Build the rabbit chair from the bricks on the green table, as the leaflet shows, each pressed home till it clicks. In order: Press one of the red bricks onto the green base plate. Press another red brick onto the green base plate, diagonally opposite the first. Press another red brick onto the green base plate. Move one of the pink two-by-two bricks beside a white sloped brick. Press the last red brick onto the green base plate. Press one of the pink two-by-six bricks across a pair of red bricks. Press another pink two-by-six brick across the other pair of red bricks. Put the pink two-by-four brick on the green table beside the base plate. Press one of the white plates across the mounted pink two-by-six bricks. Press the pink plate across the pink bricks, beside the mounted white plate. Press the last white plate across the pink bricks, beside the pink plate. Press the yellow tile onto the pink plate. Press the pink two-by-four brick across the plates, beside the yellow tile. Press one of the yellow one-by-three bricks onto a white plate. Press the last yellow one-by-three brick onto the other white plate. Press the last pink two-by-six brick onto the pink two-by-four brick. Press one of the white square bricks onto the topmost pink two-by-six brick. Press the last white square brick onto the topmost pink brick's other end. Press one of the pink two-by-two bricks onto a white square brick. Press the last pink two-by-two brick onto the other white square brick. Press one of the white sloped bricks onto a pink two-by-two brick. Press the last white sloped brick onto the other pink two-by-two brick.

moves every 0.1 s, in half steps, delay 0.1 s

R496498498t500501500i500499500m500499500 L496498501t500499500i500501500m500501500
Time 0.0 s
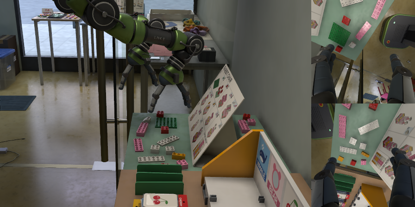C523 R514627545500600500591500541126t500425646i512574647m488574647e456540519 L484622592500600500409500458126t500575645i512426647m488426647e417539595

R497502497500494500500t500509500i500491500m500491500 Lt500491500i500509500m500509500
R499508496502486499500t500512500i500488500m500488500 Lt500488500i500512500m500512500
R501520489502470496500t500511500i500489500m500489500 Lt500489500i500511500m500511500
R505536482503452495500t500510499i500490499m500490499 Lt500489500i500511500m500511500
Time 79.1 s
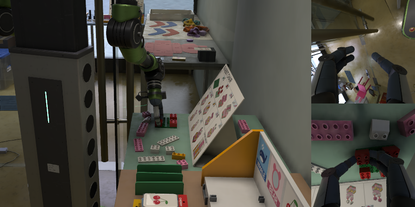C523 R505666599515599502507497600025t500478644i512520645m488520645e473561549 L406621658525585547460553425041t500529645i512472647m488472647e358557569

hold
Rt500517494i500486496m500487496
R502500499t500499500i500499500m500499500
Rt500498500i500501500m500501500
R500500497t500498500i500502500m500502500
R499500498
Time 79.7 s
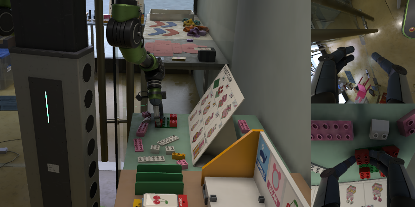C523 R505666599515599502507497600030t500475644i512522645m488523646e473561549 L405621658525585547460553425041t500529645i512472647m488472647e358557569

R499496498
R500486500
R503474503500502500500
R507468508500504500500
R513466512499510498500t500497500i500505500m500504500
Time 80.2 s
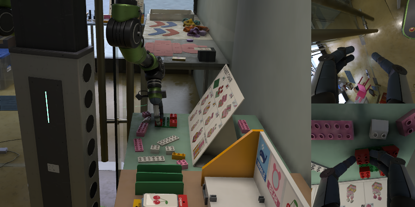C523 R505664599515599502507497600031t500475644i512522646m488523646e473561548 L406621658525585547460553425041t500529645i512472647m488472647e358557569

R528470529500520497500t500485501i500515501m500514501
R547472547500534497500t500478501i500522501m500521501
R572476570502550496500t500482501
R594480588503566495500m500512500
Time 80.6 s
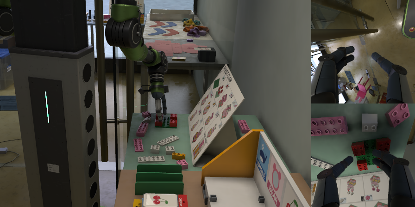C523 R509659602516599500516497599053t500463645i512534647m488533647e473562551 L405621658525585547460553425041t500529645i512472647m488472647e358557569

R607482595507578496500i500505500
R613486592509586498500
R614486581511590501500
R613488571513590502500
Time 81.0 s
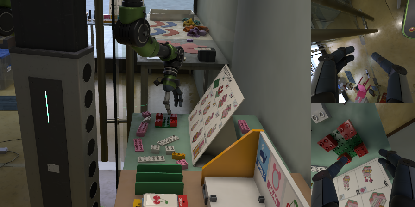C523 R525656617517598497553494585074t500454645i512545647m488545647e480564569 L405621658525585547460553425041t500529645i512472647m488472647e358557569

R611486562513590502500
R610486555511590504500
R608486547508590503500
R607486539505590503500
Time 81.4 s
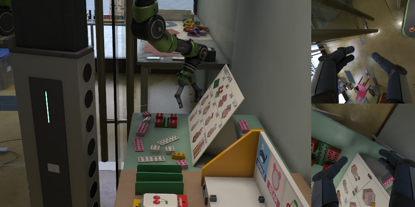C523 R542655628514599495587490548074t500454645i512545647m488545647e495562583 L406621658525585547460553425041t500529645i512472647m488472647e358557569

R606486529503590503500
R605484522500590503500
R603486514500590503500
R600486505498590501500
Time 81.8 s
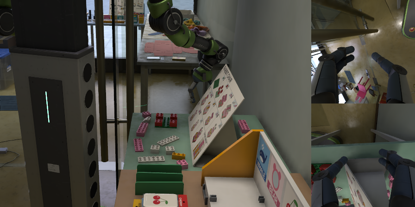C523 R562653634508599491599492494074t500454645i512545647m488545647e516554594 L406621658525585547460553425041t500529645i512472647m488472647e358557569

R597490492497590500500
R595492481496588498500
R586498467497586497500
R578500455499584496500
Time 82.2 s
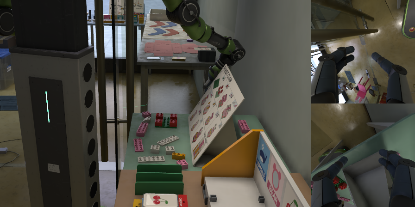C523 R576651633502599487587492452074t500454645i512545647m488545647e527548596 L406621658525585547460553425041t500529645i512472647m488472647e358557569

R568506441502582493500
R561508427503580492500
R554512410505578490500
R548514397509576489500
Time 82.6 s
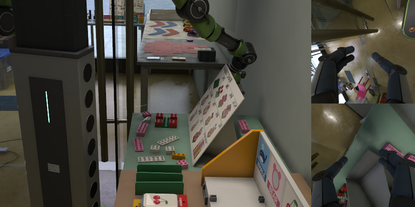C523 R589653623498599487552490415074t500454645i512545647m488545647e533546588 L406621658525585547460553425041t500529645i512472647m488472647e358557569

R540518385513572491500
R533520380516566491500
R527520391515556492500
R520518411512542495500
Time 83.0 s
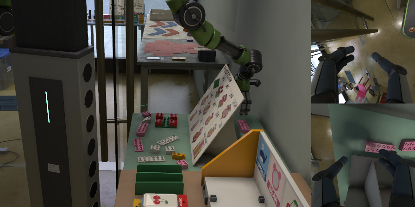C523 R596656606499600495514495401074t500454645i512545647m488545647e528551577 L406621658525585547460553425041t500529645i512472647m488472647e358557569

R511520440509528498500
R505518466504516499500
R501514483
hold
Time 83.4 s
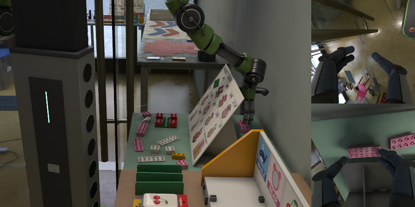C523 R598658596499600500499500400074t500454645i512545647m488545647e529550573 L406621658525585547460553425041t500529645i512472647m488472647e358557569

hold
hold
hold
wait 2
R497496500
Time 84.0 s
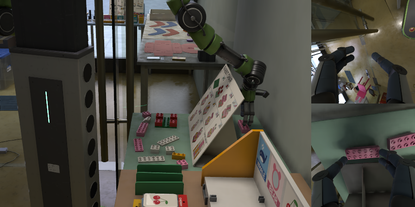C523 R598660595500600500497500400074t500454645i512545647m488545647e530550573 L406621658525585547460553425041t500529645i512472647m488472647e358557569

hold
hold
hold
hold
R497500500 L497502500
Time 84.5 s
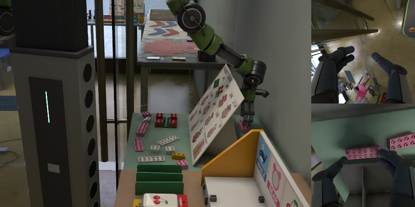C523 R598659596500600500497500400074t500454645i512545647m488545647e530550573 L406621658525585547460553425041t500529645i512472647m488472647e358557569

R497508500e497512500 L497510500e500512500
R497516500e497520500 L497518500e500518500
R499516498e496522498 L497518500e500520500
Re497514500
hold
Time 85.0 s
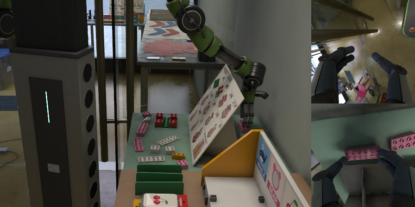C523 R598662596500600500498500400074t500454645i512545647m488545647e529553573 L406623658525585547460553425041t500529645i512472647m488472647e358560569

hold
hold
R497502500502500499500
R496506501
R496508501
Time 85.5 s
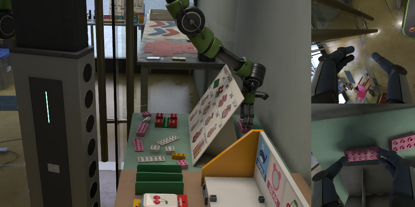C523 R598662596500600500497500400074t500454645i512545647m488545647e530553573 L406624658525585547460553425041t500529645i512472647m488472647e358560569

R497508500
hold
hold
hold
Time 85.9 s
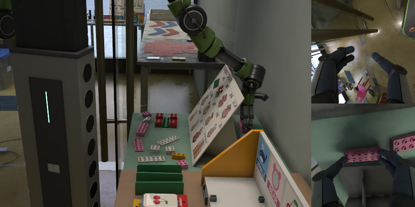C523 R598663596500600500497500400074t500454645i512545647m488545646e531552573 L406624658525585547460553425041t500529645i512472647m488472647e358560569

hold
Rt500504500i500496500m500496500
Rt500505500i500495500m500495500
Rt500505500m500495500
Rt500505500i500495500m500495500
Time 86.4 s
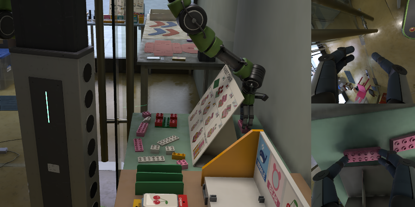C523 R598663596500600500497500400071t500456645i512544646m488544646e531552573 L406624658525585547460553425041t500529645i512472647m488472647e358560569

Rt500505500i500495500m500495500
Rt500505500m500495500
Rt500501500i500495500m500495500
Ri500495500m500495500
Rt500503500i500497500m500497500
Rt500512499i500491500m500491500
Rt500519497i500486499m500486499
Rt500522495i500483498m500483498
Rt500522496
hold
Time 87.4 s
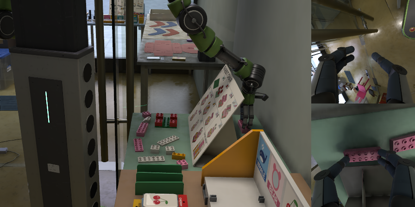C523 R598663596500600500498500400067t500459645i512543646m488543646e531552573 L406624658525585547460553425041t500529645i512472647m488472647e358560569

hold
R496492501
R496480501
R495470507501496502500
R493464514498492501500
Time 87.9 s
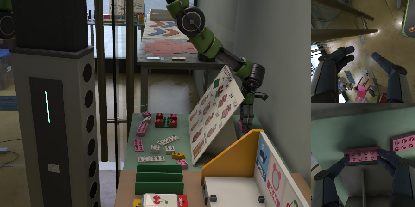C523 R598662596500600500498500400067t500459645i512543647m488543646e530553573 L406624658525585547460553425041t500529645i512472647m488472647e358560569

R486464536497484503500
R479466558494472505500
R469468592491456508500
R459470616491440511500 L499500498
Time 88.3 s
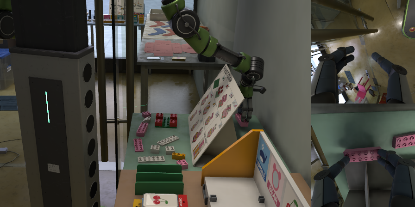C523 R595656604498600497511497401067t500459645i512543647m488543646e525555576 L406624658525585547460553425041t500529645i512472647m488472647e358560569

R449474630492426512500
R442478628495418512500
R438480614501414510500
R430482596506414510500
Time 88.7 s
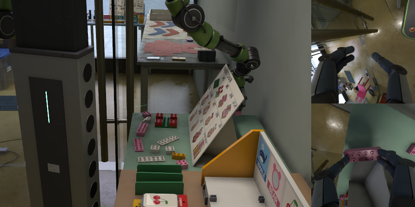C523 R588653622494599492546495411067t500459645i512543647m488543646e529552585 L406624658525585547460553425041t500529645i512472647m488472647e358560569

R424484575511412506500
R420484557514414504500
R414486538516414500500
R411488525516414497500
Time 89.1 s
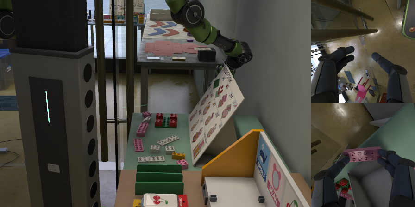C523 R575651635496600495585501448067t500459645i512543647m488543646e527551594 L406624658525585547460553425041t500529645i512472647m488472647e358560569

R407490513516414494500
R408490504516414491500
R408492493514414488500
R410494486512414487500
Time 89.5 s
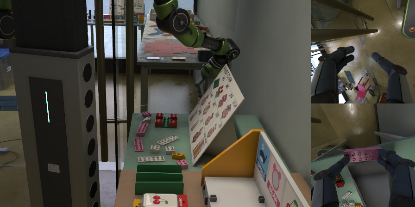C523 R563650637500600502599500488067t500459645i512543647m488543646e516557592 L406624658525585547460553425041t500529645i512472647m488472647e358560569

R411496477509414486500
R414496472508414485500
R416498465505414485500
R418500458505412485500
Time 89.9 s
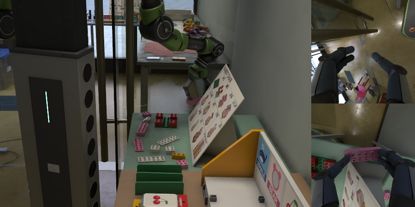C523 R549649634506599509593491535067t500459645i512543647m488543646e500563585 L406624658525585547460553425041t500529645i512472647m488472647e358560569

R421504450501412486500
R423506443498412486500
R426506434494414487500
R428506427491414489500
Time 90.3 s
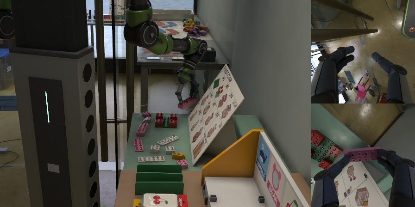C523 R536650627509599513565484574067t500459645i512543647m488543646e487566575 L406624658525585547460553425041t500529645i512472647m488472647e358560569

R434504419486416496500
R439502415481422503500
R448504420480434507500
R460508431481448509500
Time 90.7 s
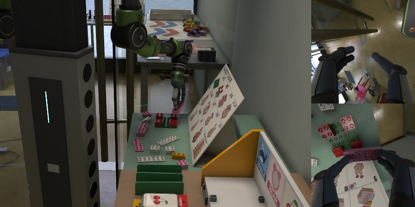C523 R526650614505599509525490596067t500459645i512543647m488543646e476566563 L405624658525585547460553425041t500529645i512472647m488472647e358560569

R473516452485464508500
R485522471
R494518487494490502500
hold
